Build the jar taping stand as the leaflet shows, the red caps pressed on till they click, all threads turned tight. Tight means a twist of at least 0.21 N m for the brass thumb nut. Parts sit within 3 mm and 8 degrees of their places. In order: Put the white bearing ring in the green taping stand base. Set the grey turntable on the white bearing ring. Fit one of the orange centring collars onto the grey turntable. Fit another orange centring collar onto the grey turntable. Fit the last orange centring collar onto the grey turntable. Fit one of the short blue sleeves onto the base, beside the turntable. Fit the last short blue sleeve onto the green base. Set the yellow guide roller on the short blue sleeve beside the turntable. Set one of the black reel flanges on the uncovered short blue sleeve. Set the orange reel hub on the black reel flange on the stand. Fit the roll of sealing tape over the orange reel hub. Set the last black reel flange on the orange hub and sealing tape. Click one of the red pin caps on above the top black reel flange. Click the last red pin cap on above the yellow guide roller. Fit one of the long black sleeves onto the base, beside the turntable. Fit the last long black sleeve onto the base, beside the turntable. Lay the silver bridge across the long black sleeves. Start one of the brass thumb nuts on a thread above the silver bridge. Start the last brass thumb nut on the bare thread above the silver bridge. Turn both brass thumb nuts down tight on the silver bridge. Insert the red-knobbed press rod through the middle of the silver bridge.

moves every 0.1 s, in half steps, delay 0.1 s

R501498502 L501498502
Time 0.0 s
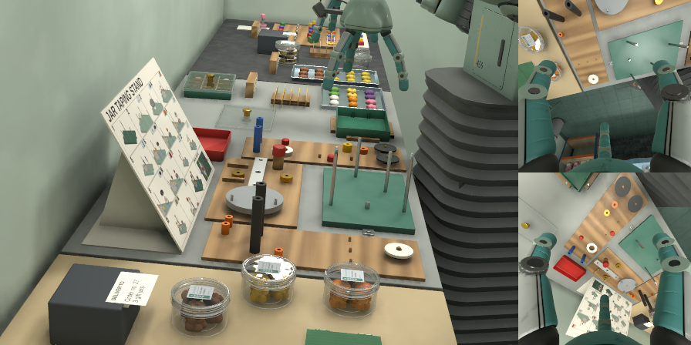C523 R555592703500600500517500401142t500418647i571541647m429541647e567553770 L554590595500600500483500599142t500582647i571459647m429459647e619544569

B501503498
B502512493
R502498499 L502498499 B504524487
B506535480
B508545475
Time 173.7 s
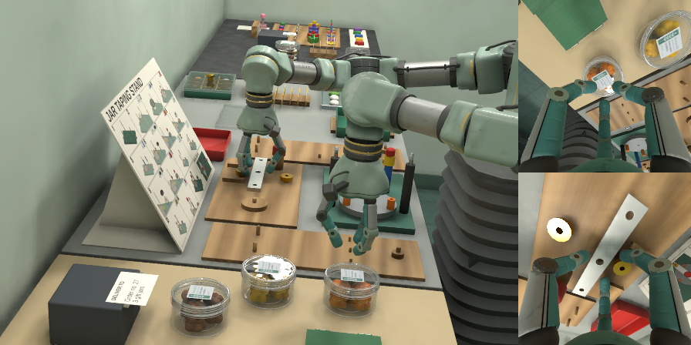C523 R508665660500600500400500509051t500466646i529517647m471517647e571615692 L548641527500600500401500511028t500522647i519489646m481489646e603580482

R504508501
R503504503
hold
hold
Rt500504500i496498500m503497500
Rt500511500i489494500m510494500
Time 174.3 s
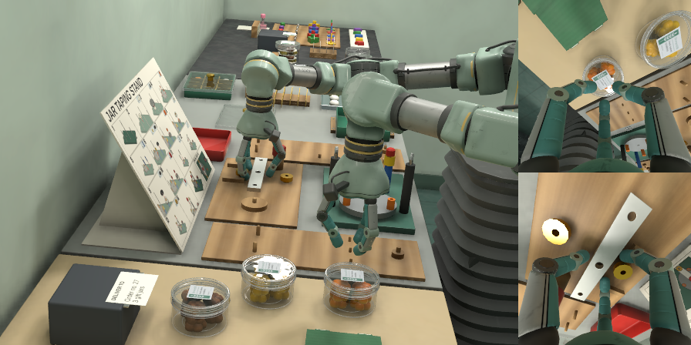C523 R508666660500600500400500509051t500466646i529517647m472517647e571617692 L548641527500600500401500511028t500522647i519489646m481489646e603580482

Rt500511500m510494500
R504502501t500506500i494497499m505497499
Rt500502498i498498497m504497497
Rt500505497i495495496m508494496
Rt500507496i492493495m509493495
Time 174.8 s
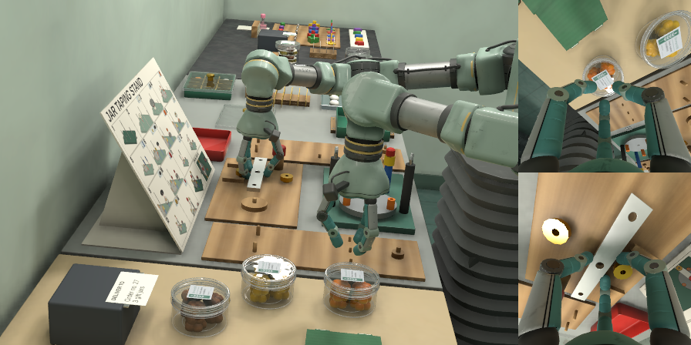C523 R508666660500600500400500509039t500472647i523515646m476515646e571617692 L548641527500600500401500511028t500522647i519489646m481489646e603580482

Ri493494497m507493497
Rt500510497i493493497m506493497
Rt500509497i495493498m504493498
R504496501
R502478501
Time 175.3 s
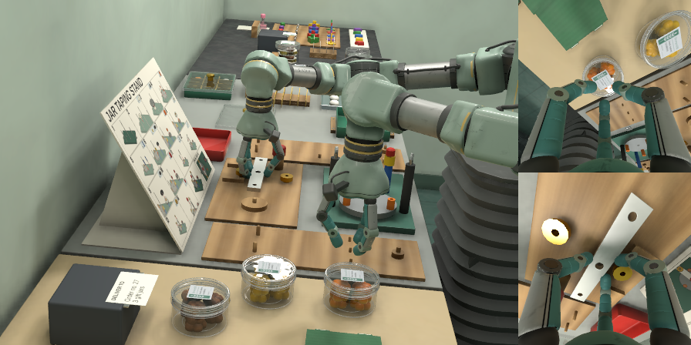C523 R509667660500600500400500509035t500472646i520514645m480514645e571617692 L548641527500600500401500511028t500522647i519489646m481489646e603580482

R502456499500498500500i497493498m504492498
R503426482500492500500
R507408458500482500500
R513406429500470500500
R518414410500460500500i498492499m503492498
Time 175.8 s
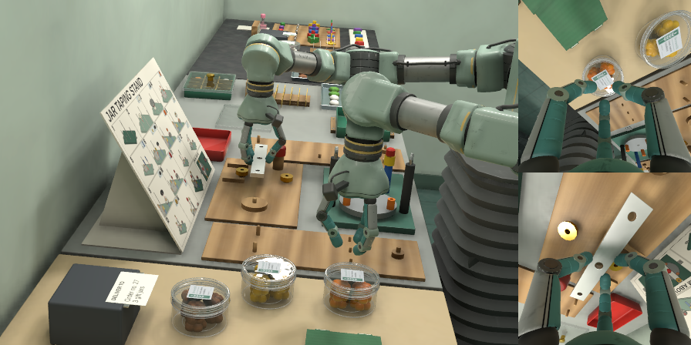C523 R509655656500600500400500503035t500472646i520513645m480513645e570610691 L548641527500600500401500511028t500522647i519489646m481489646e603580482

R524430403500456500500
R528440404500452500500
R535448410500452500500t500510497i492495496m507495496
R542452416500452500500
R546456423498454499500
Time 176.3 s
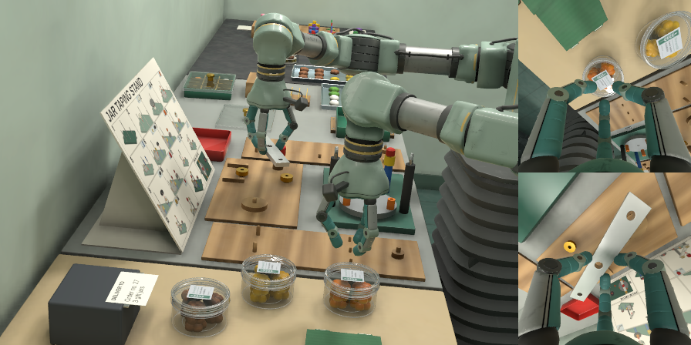C523 R514641635500600501405500468034t500471646i519513645m481513645e566599681 L548641527500600500401500511028t500522647i519489646m481489646e603580482

R550460431498454499500i496494498m503495499
R556464439498452499500
R561466444500452500500
R567468452500452500500t500510497i498493498m503493498
R570470457500452500500
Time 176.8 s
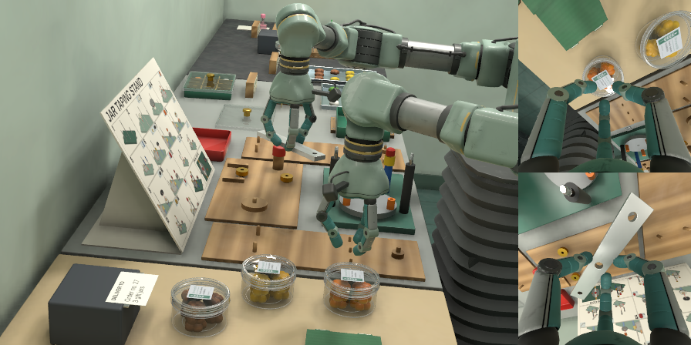C523 R526633620500600500423500437032t500472646i517513645m482513645e565593675 L548641527500600500401500511028t500522647i519489646m481489646e603580482

R576472465500452500500
R581474470500454500500t500510497i496495498m504495498
R585476478499454498500
R590478483499454498500
R596482491501452498500
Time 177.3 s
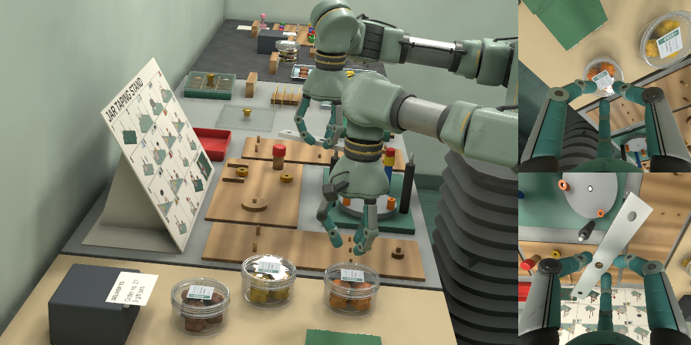C523 R543628612500600500451500413032t500472647i517513645m483513645e565590675 L548641527500600500401500511028t500522647i519489646m481489646e603580482

R601486496500452500500
R603492503500454500500
R598498506498458499500
R580508510501468498500
R558516509501478498500
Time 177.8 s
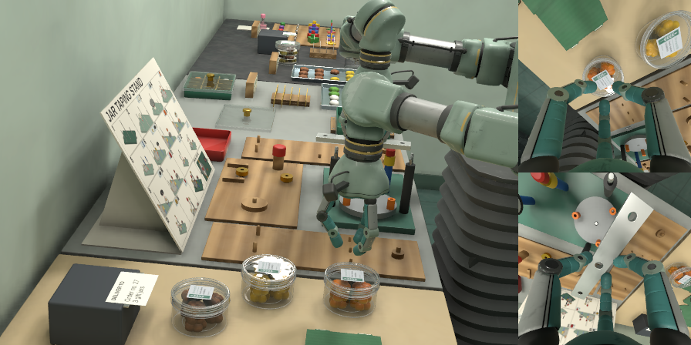C523 R564626611499600500483500401032t500472647i517513645m483513645e566589677 L548641527500600500401500511028t500522647i519489646m481489646e603580482

R531514507501488498500
hold
hold
hold
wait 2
R504498507
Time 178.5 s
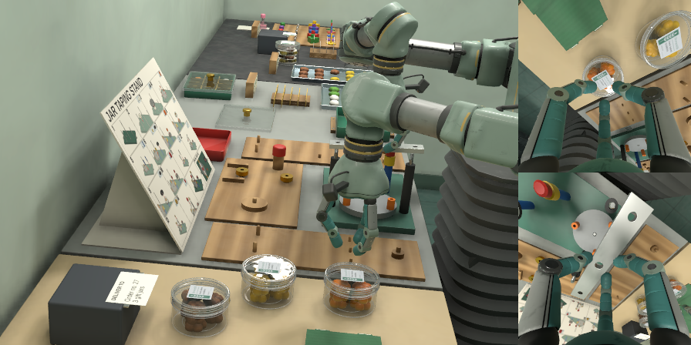C523 R569629612500600500491500400032t500472647i517513645m483513645e566592678 L548641527500600500401500511028t500522647i519489646m481489646e603580482

R503500513
R504502518
R504502518499498502500
R504502518
R504502518
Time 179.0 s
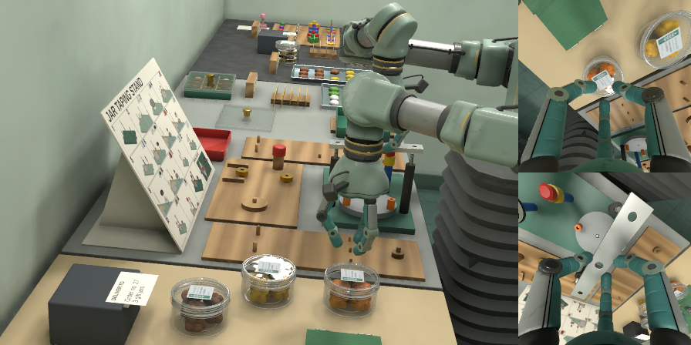C523 R570629615500600500491500400032t500472647i517513645m483513645e566593680 L548641527500600500401500511028t500522647i519489646m481489646e603580482

R504502518
R504502516
R503500511
R502500507
R501500504
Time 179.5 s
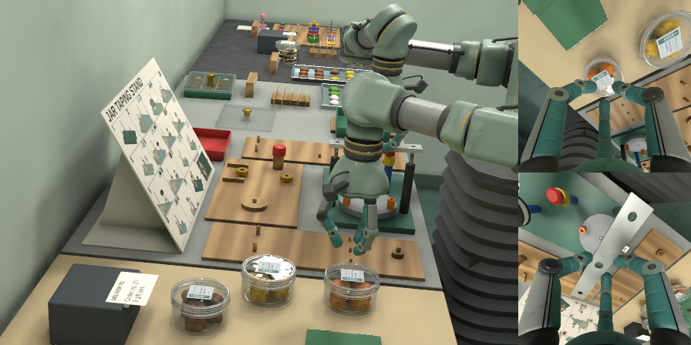C523 R570630617500600500492500400032t500472647i517513645m483513645e567594683 L548641527500600500401500511028t500522647i519489646m481489646e603580482

R501502502
R501502502
R504504501
R504506501
R502506501
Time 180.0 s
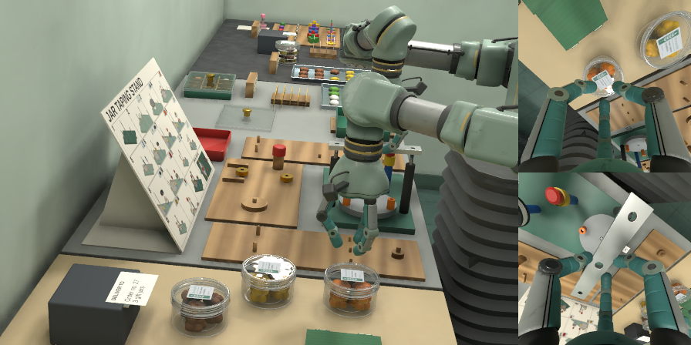C523 R570632618500600500492500400032t500472647i517513645m483513645e567594684 L548641527500600500401500511028t500522647i519489646m481489646e603580482

R501504502
hold
hold
hold
Rt500511497i496494498m504494498
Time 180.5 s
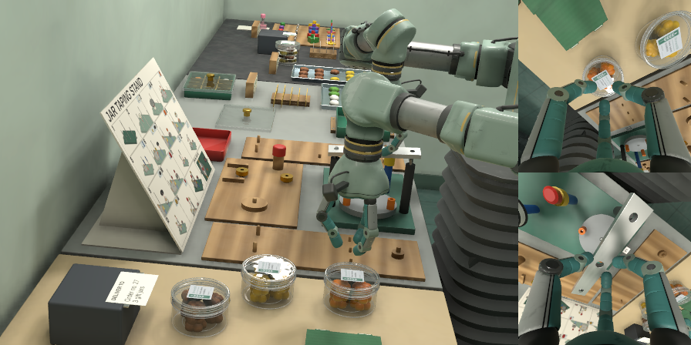C523 R570633618500600500492500400029t500473646i516513644m485513644e567595684 L548641527500600500401500511028t500522647i519489646m481489646e603580482

R504498501
R504510501
R502522501
R502526501
R502520501t500510496
R502510501t500506497i501497499m499497499
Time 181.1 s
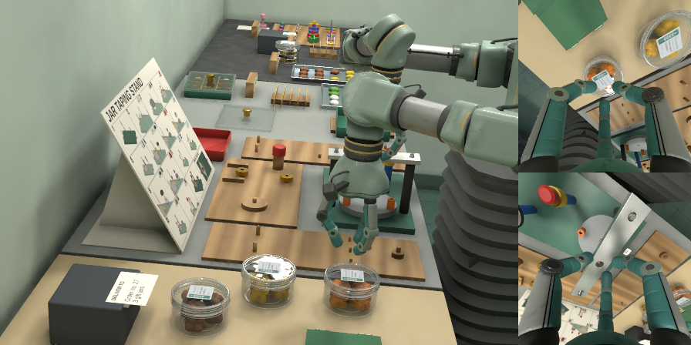C523 R570636618500600500492500400028t500473647i515512644m486512645e567598684 L548641527500600500401500511028t500522647i519489646m481489646e603580482

R502506501500502500500t500499499i509501502m491502502
Rt500495500i514504503m485505503
R501502502t500495500i515505503m484505503
R501482502t500496500i512505502m488504502
R498462506500498500500t500498500i505502500m496502500
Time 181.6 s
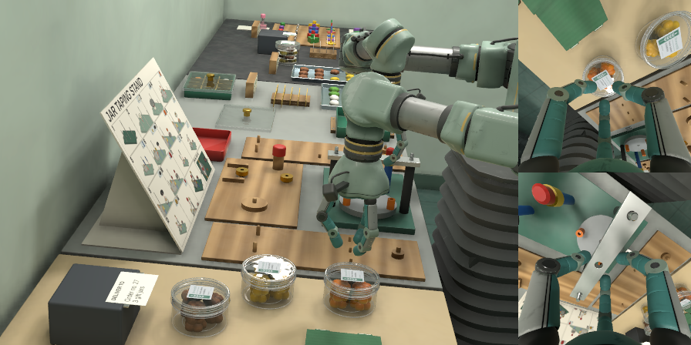C523 R570637617500600500491500400045t500468647i525515646m475516646e567599684 L548641527500600500401500511028t500522647i519489646m481489646e603580482

R483442518500490500500i501500500m499500500
R465438536500478500500m501500500
R444452553500468500500t500501500
R431476564500460500500t500504500i496498500m504498500
R425498569500456500500t500505500i495498500m505497500
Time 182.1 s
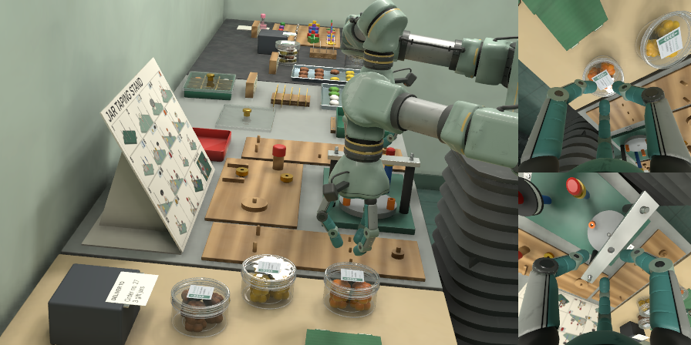C523 R564627622500600500502500400052t500466647i530517647m471517647e568589689 L548641527500600500401500511028t500522647i519489646m481489646e603580482

R423514570500454500500t500505500m505497500
R423526570499454502500t500501500i499499500m502499500
R423536570499454502500t500505499i494497498m506496498
R423546570499456502500t500502500i498499500m501499500e513520535
R425554569500456500500t500503499i496498499m504497499e510526525
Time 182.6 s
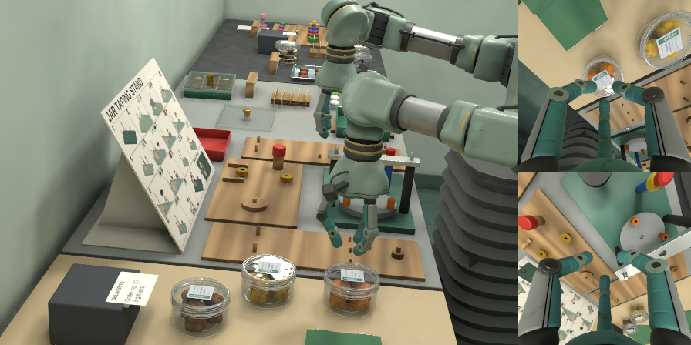C523 R547631637500600500535500406040t500472646i525514646m476514647e573586701 L548641527500600500401500511028t500522647i519489646m481489646e603580482

R426568567500456500500t500499501i501500501m499501501
R431578564500458500500t500499500
R442588553499466502500
R458590540499474502500
R477580523499484502500
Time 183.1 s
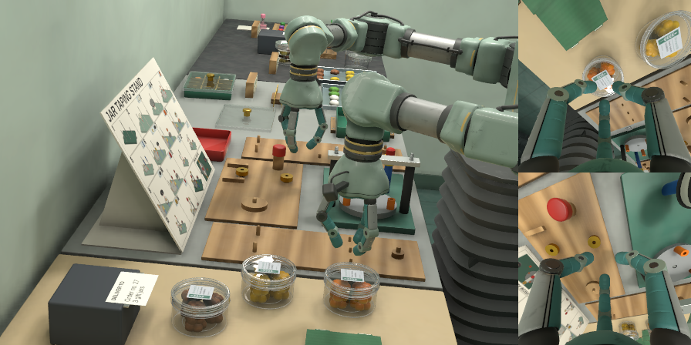C523 R530647652501600500563499422037t500473646i523513647m477513647e575593706 L548641527500600500401500511028t500522647i519489646m481489646e603580482

R491560512
R501534504
R504514501
hold
R502498501
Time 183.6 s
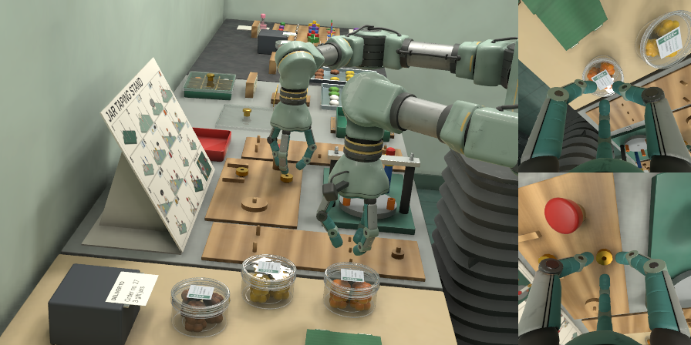C523 R527659655500600500568500427038t500473646i523513647m477513647e575601707 L548641527500600500401500511028t500522647i519489646m481489646e603580482

hold
R502500501
R502510501
R502520501
R502526501
R502524501
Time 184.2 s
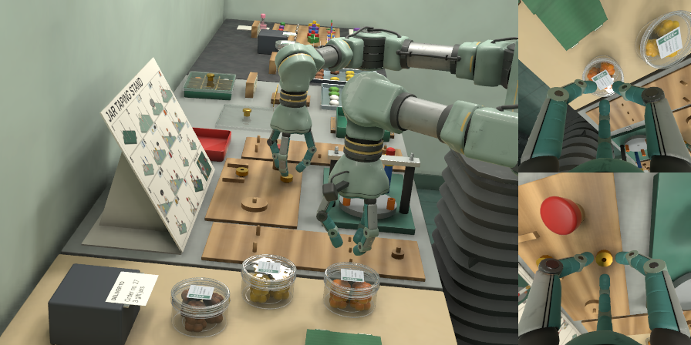C523 R527661654500600500568500427038t500473646i523513647m477513647e575602706 L548641527500600500401500511028t500522647i519489646m481489646e603580482

R502518501
R502514501
hold
Rt500503500i496498500m504497500
Rt500504500m505497500
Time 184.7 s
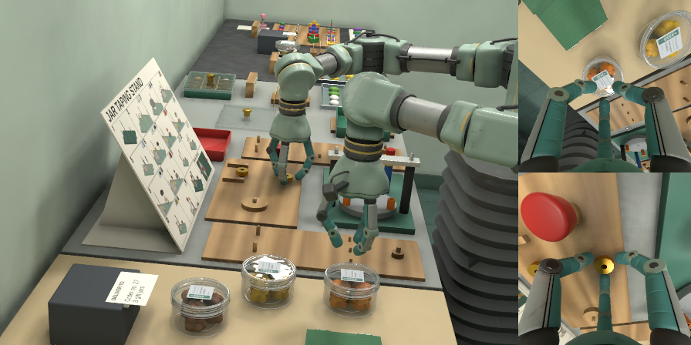C523 R527666654500600500568500427038t500473646i523513647m477513647e575605706 L548641527500600500401500511028t500522647i519489646m481489646e603580482

R504498501501502502500i495498500
Rt500504501i495497500m505497500
R504494501t500504501i496497500m505497500
R504478499500498500500t500502500i495497500m503498500
R511460497500492500500t500504498i495497497m506497497
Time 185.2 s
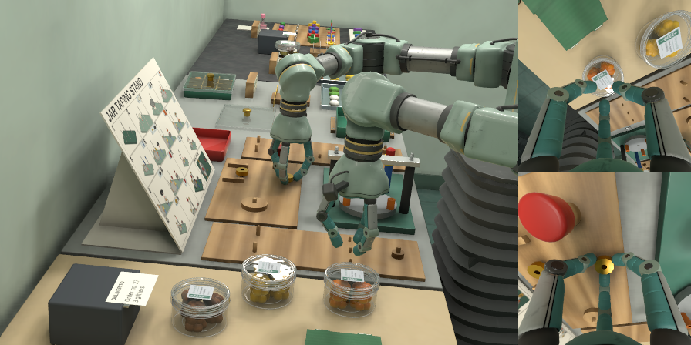C523 R527666654499600500567501426026t500478647i518510647m482510648e575605706 L548641527500600500401500511028t500522647i519489646m481489646e603580482

R526438487500482500500t500508496i490494495m511494494
R543426479500470500500t500512494i486492492m515492491
R554422469500460500500t500511495i486493493m514492492
R561430467501456498500
R563438465501454498500m513491493
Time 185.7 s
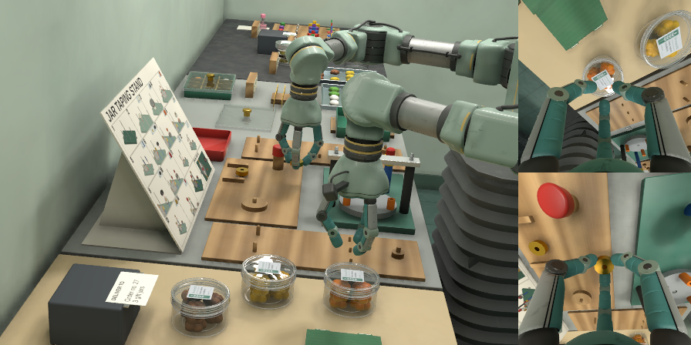C523 R533654651499600500578501438023t500479646i517509647m484510647e576597707 L548641527500600500401500511028t500522647i519489646m481489646e603580482

R563446465501452498500i486494493
R563450465498452499500
R563454465498452499500
R563456465498452499500
R563458465500452500500
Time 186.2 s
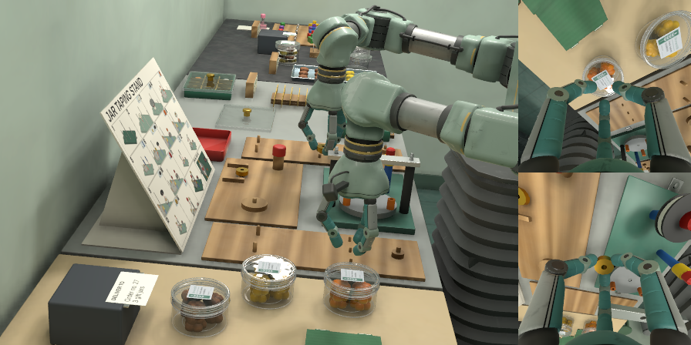C523 R547642643499600500595501470023t500479646i517509646m484510647e576588707 L548641527500600500401500511028t500522647i519489646m481489646e603580482

R563460465500454500500
R563462465501454498500
R563464465501454498500
R563464465501452498500
R563464465500452500500
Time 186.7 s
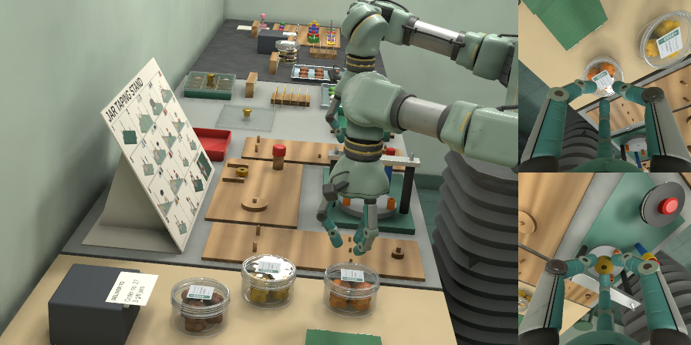C523 R560633635500600500600500506023t500479646i517509646m484510647e575581703 L548641527500600500401500511028t500522647i519489646m481489646e603580482

R563466467500452500500
R565468466500454500500
R563468465498454499500
R563470465498454499500e490484462
R563468467500452500500e489484458
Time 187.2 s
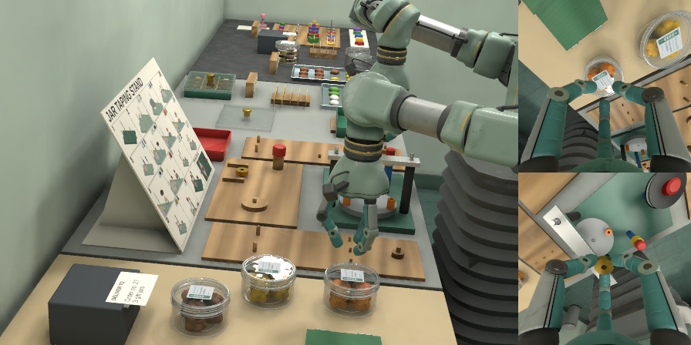C523 R574626626499600501591500541023t500479646i517509646m484510647e573575696 L548641527500600500401500511028t500522647i519489646m481489646e603580482

R560472469501454498500e489484456
R558474470501458498500i486495493
R546480475501466498500
R535484485500476500500
R521490493498486499500
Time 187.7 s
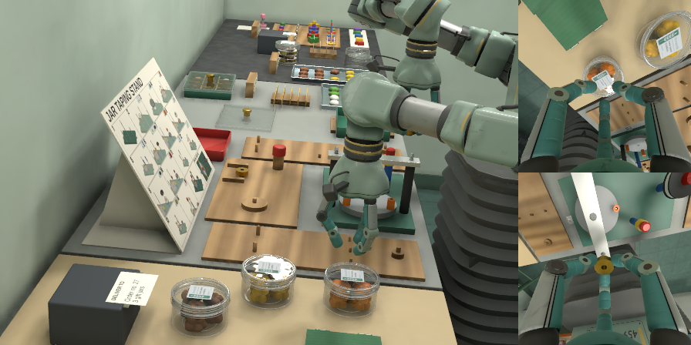C523 R587621619500600501573500569023t500479646i516510646m483509647e571571686 L548641527500600500401500511028t500522647i519489646m481489646e603580482

R511494499
hold
R502498501500500500500
hold
R502500501
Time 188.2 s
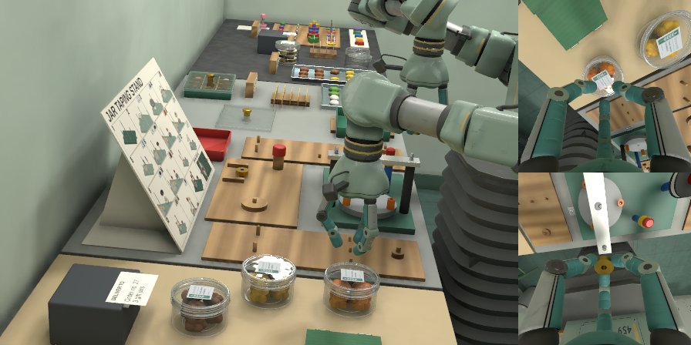C523 R589620618500600500568500573023t500479646i516510646m483509647e571570685 L548641527500600500401500511028t500522647i519489646m481489646e603580482

R499510502
R499522504
R499538504
R501546504
R503542503
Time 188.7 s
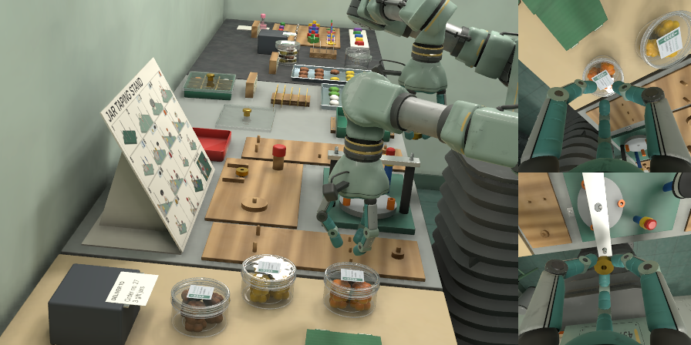C523 R588624618500600500568500573023t500479646i516510646m483509647e570573685 L548641527500600500401500511028t500522647i519489646m481489646e603580482

R503532503
R502520501
R501514502
R501510502
R501508502
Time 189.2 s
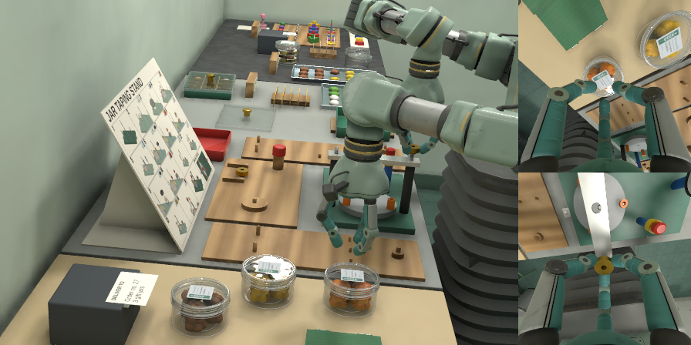C523 R588631618500600500568500573023t500479646i516510646m483509647e569578685 L548641527500600500401500511028t500522647i519489646m481489646e603580482

hold
hold
hold
R504502501
R506506500t500507497i491495495m512494494
Rt500502499i497498499m504498498
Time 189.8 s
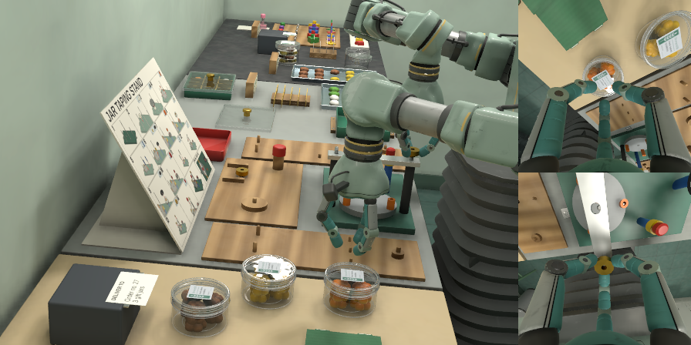C523 R588632618500600500568500573023t500479646i516510646m483509647e569579685 L548641527500600500401500511028t500522647i519489646m481489646e603580482

R504502499500502500500t500499500i500501500m499500500
Rt500498500i501501500m497501500
R502496501t500497500i502502500m496501500
R499480502t500496500i502502499m496502500
R494462507499496502500i504502499m495503500
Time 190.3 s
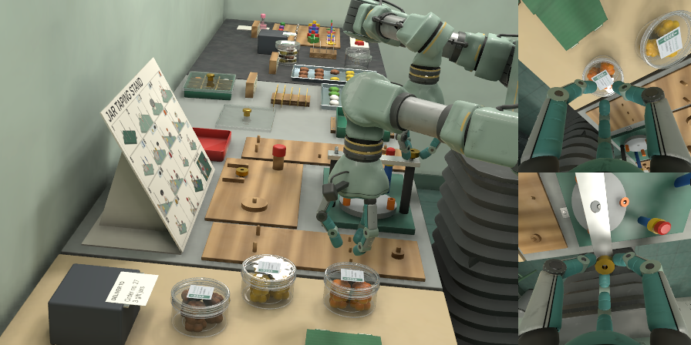C523 R589633618500600500569500573029t500477646i519512647m481510647e568579684 L548641527500600500401500511028t500522647i519489646m481489646e603580482

R472446517499486502500i504502500
R449442528500474500500i503501501
R425456538500464500500
R413478545500458500500
R406500547500456500500t500499500
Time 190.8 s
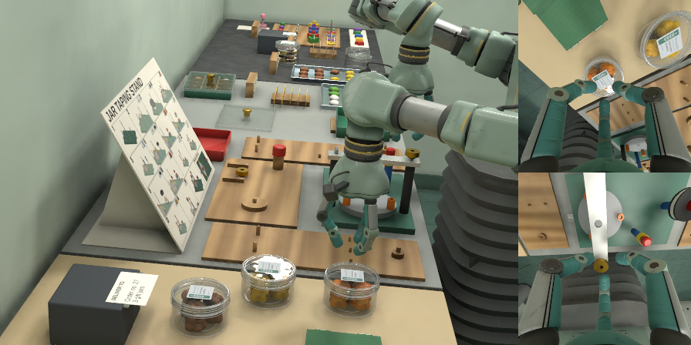C523 R581624621500600500559500581038t500474646i523514647m476513647e572571690 L548641527500600500401500511028t500522647i519489646m481489646e603580482

R404514548500454500500
R404524548499452502500
R404530548499452502500
R404536548499452502500
R404540548499454502500
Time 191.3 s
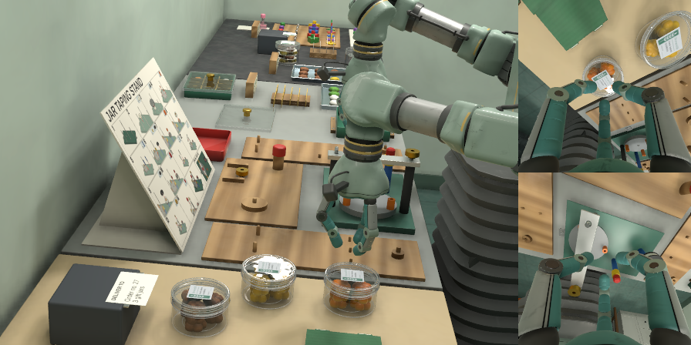C523 R559627632500600500527500596039t500473646i524514647m476513647e576571700 L548641527500600500401500511028t500522647i519489646m481489646e603580482

R406544549499452502500
R406546547499452502500
R406548547500452500500
R404550546502454501500
R404552546501454502500
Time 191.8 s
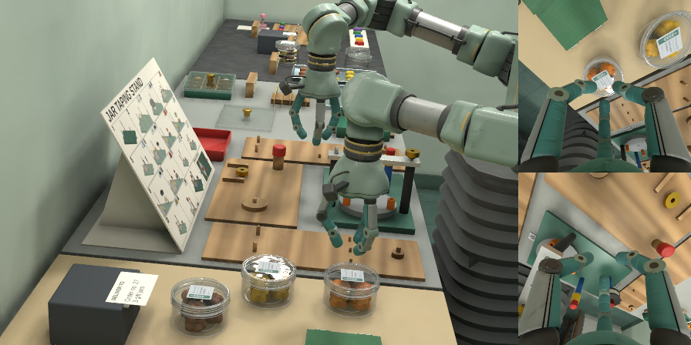C523 R538637642500600500492500600039t500473646i524514647m476513647e575575702 L548641527500600500401500511028t500522647i519489646m481489646e603580482

R404554546499452502500
R406556549499452502500
R406556549499454502500
R411556546499456502500
R416552541499458502500
